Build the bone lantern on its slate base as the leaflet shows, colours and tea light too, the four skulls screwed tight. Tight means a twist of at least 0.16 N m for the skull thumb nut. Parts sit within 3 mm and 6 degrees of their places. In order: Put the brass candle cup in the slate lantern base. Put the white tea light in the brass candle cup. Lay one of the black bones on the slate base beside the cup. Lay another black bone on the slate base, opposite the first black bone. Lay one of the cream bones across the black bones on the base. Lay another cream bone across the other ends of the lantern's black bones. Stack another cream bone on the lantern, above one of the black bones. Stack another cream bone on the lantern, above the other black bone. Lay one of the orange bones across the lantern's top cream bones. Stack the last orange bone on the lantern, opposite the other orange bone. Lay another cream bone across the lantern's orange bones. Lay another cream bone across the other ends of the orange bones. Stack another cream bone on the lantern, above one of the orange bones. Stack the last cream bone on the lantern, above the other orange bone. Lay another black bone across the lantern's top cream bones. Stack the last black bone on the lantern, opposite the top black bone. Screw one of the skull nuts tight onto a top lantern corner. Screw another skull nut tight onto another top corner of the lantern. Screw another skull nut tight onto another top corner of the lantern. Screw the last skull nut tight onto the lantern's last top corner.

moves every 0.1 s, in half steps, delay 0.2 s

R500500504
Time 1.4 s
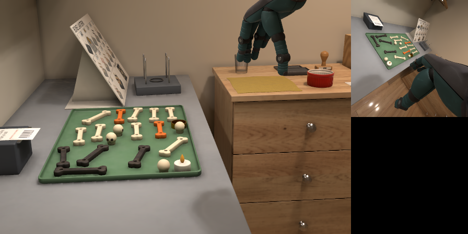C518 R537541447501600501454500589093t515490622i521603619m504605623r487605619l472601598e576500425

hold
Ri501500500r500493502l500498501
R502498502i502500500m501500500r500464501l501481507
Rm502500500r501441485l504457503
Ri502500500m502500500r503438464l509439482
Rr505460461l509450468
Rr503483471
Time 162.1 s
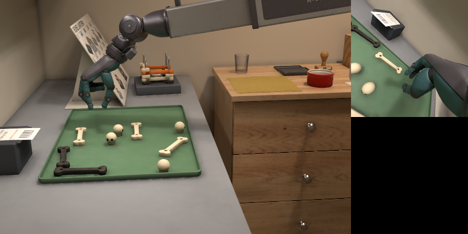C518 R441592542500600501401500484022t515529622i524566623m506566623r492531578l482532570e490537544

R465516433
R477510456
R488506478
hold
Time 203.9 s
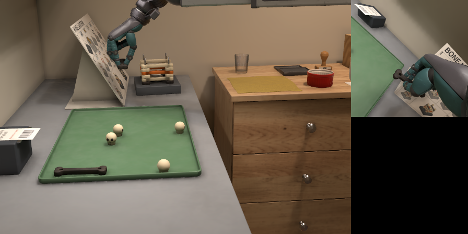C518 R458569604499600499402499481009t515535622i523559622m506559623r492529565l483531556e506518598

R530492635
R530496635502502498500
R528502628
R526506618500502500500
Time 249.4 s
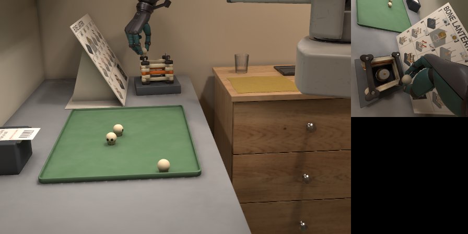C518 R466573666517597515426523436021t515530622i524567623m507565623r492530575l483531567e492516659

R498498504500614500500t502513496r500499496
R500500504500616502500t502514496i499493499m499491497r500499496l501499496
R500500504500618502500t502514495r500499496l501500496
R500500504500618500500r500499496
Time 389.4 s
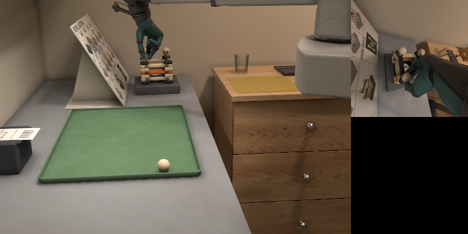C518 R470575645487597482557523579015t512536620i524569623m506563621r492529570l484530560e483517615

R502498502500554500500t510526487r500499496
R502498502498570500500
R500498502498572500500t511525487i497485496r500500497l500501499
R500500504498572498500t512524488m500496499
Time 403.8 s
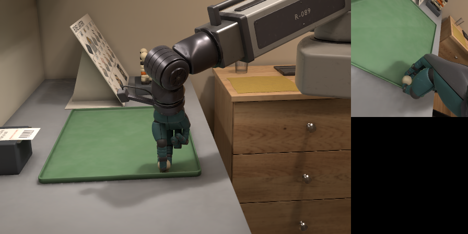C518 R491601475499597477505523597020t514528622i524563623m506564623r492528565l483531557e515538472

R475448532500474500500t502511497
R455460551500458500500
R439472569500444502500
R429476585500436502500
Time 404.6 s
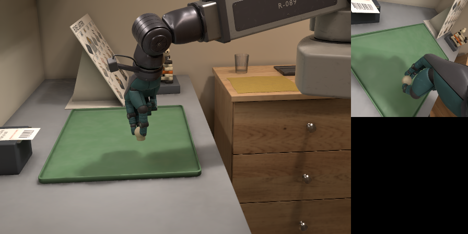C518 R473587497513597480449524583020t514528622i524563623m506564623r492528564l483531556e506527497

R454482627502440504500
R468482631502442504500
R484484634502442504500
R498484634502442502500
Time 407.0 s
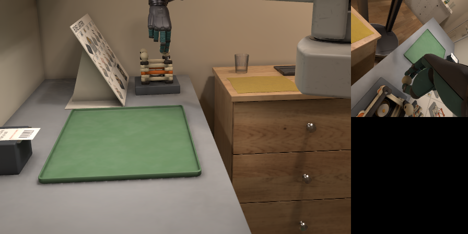C518 R488566639492597522527523407020t514528622i524563623m506564623r492528564l483531556e498510636

R505506530504476498500
hold
hold
R498500498500500498500
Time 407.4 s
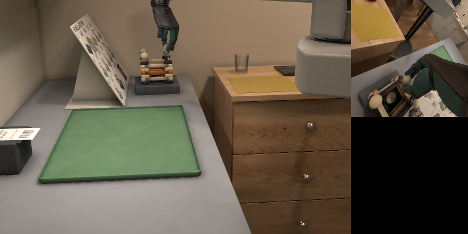C518 R490567649487597519550523417020t514528622i524563623m506564623r492528564l483531556e496511641

hold
hold
hold
hold
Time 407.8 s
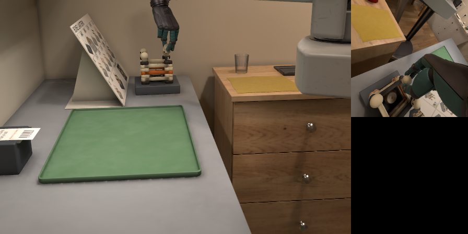C518 R490567648488597520551523417020t514528622i524563623m506564623r492528564l483531556e496511641

hold
R498500498
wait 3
R502510500
R504518500
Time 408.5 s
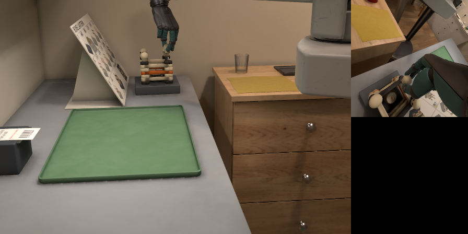C518 R490567648488597520551523417020t514528622i524563623m506564623r492528564l483531556e496511641

R502516500500500498500
R500512502
R498510500
R498510500t503511497i499493499r499501499
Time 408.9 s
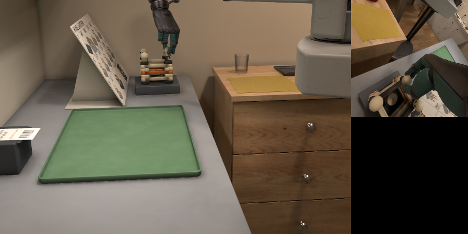C518 R491570648488597519551523417020t514528622i524563623m506564623r492528564l483531556e496514641

R498510500
R500510502
hold
hold
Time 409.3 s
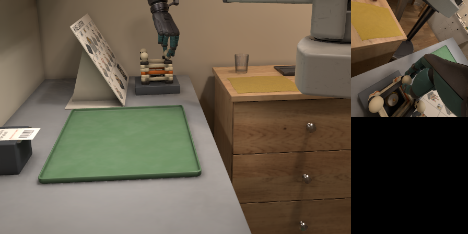C518 R490573648488597519551523417020t515529622i524563623m506564623r492529564l483531556e496516641

hold
R498502500500550500500
R496502498498600500500
R494500500498622502500
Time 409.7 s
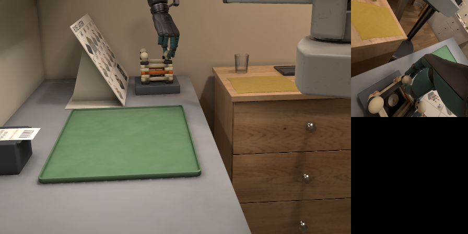C518 R490573648494597522530523407020t515529622i524563623m506565623r492529564l483531556e497516642

R494500500498622502500
R494500502498624502500
R494500502498624500500
R494500504498624502500
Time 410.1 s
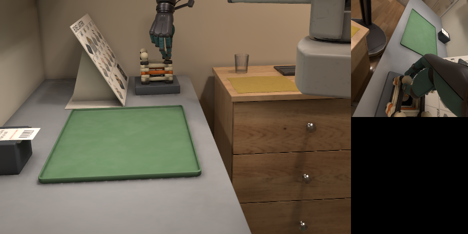C518 R490573648511597520456523413020t514529622i524563623m506565623r492529564l483531556e509516644

R496500504500622502500
R496500506500624502500
R498500506500624502500
R500500506500622500500
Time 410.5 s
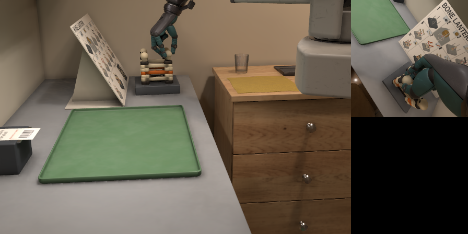C518 R489573648523597504405523480020t515529622i524563623m506565623r492529564l483531556e519516635

R500500506500624500500
R500500506500624500500
R502500504502622500500
R502502504502624500500
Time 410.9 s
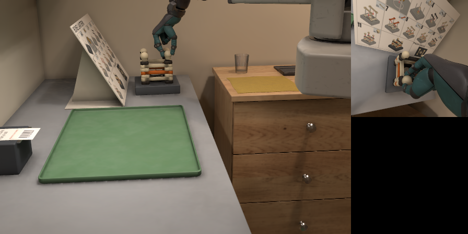C518 R489573649516597482432524570020t515529622i524563623m506565623r492529564l483531556e520516623

R504502502500622500500
R504500502500624500500
R504502502500624498500
R504502500500622498500
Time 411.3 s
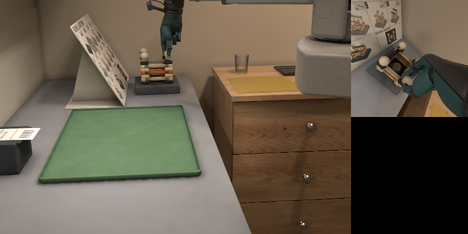C518 R490573649498597477501523597020t515529622i524563623m506565623r492529564l483531556e511516616

R504500498498622498500
R504500498498624498500
R502502496498624498500
R502502496498622498500
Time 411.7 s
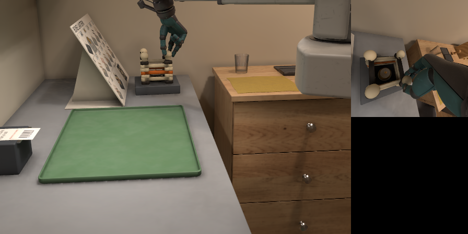C518 R490573649480597487577524559020t514529622i524563623m506565623r492529564l483531556e499516619

R500500496496622498500
R498500496496622498500
R498500496496616498500
R498500498496574500500
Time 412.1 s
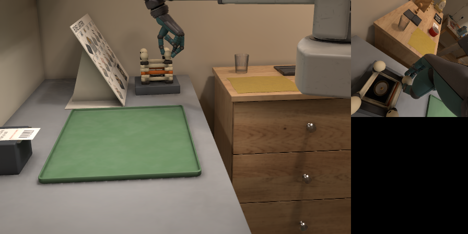C518 R491573648478597506595523477020t514529622i524563623m506565623r492529564l483531556e492516631

hold
R500500500498506500500t504511497m500495498
hold
hold
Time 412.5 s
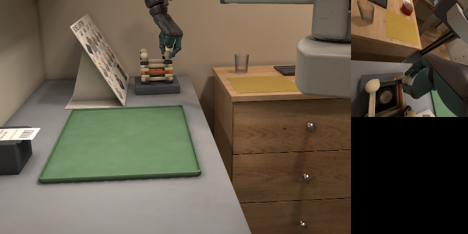C518 R491573648481597512582523448020t514529622i524563623m506565623r492529564l483531556e493516636

R498500502500498500500t503508498i499495499m500497499r500500499
Rt501503500i500498500m500499500
Rt500499500i500501500m500501500r499500500l499500500
Rr499500500l499500500
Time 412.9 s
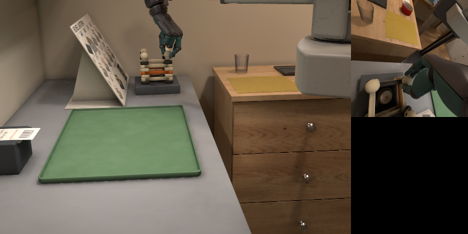C518 R491573648481597512582523448023t514527622i524564623m506566623r492529564l482531556e493516636

Rt500499500i500501500m500501500r499500500l501500500
Rt500499500i500501500m500501500r501500500l501500500
R500502500500498500500t500497500i500504500m500503500
R500502500500490500500t500495500i499507500m500506500r500500503l500500502
R498500500500452500500t500497500i500507500r500499505l500500508
R498500502502408500500t501499500i500504500m500503500r499501509l500501510
R498500504502384500500l500500506
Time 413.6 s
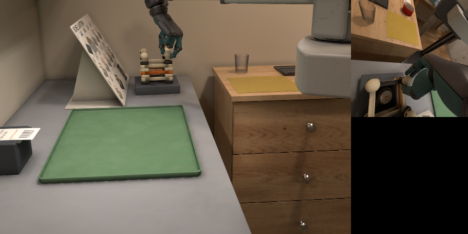C518 R490573648479597509589523460032t514523622i523571623m506571623r492528567l483531559e492516634

R498500504502378500500l500500505
R498500504502378500500r500501503l500500505
R498500504504376500500r500501503
R498498504504378500500
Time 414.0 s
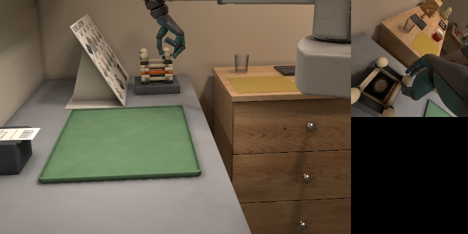C518 R490573648479597489587523542033t515524622i524572624m506572623r492530575l482531567e496516622

R496498504502376502500r500501502l500501502
R496500504502376502500
R496500502504378502500
R494498500504378502500l500501501
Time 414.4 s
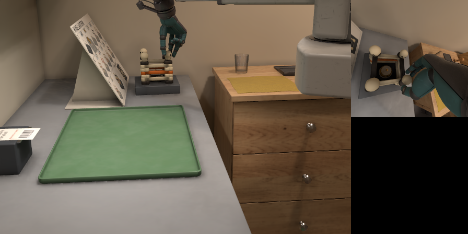C518 R490573649493597477532524592033t515524622i524572624m506572623r492531578l482531569e508516616

R496498500502378502500
R496498500502380502500
R496498500502378502500
R496500500500376502500
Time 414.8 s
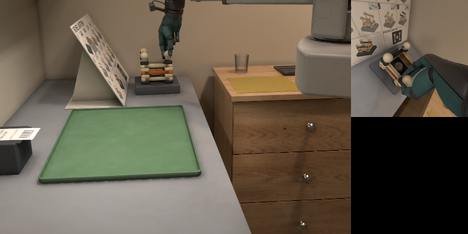C518 R490573648513597480448523582033t515524622i524572624m506572623r492531578l482532570e518516620

R496500498500378502500
R498500498500378502500
R500498498500376502500
R500498496498376500500
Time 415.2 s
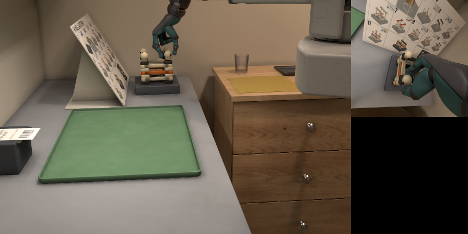C518 R490573648523597498403523511033t515524622i524572624m506572623r492531578l482532570e520516632

R500500496498378500500
R500500498498378500500
R502500498500378500500
R502500498500376498500
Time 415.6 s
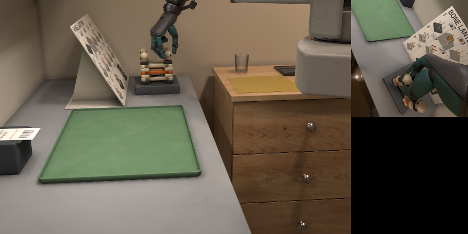C518 R490573648514597518439523424033t515524622i524572624m506572623r492531578l482532570e512516643

R502500500500378498500
R502500500500376498500
R504500500500386498500t500503500i500493500m500498500
R502500500500428498500t500506500i500490499m500495500
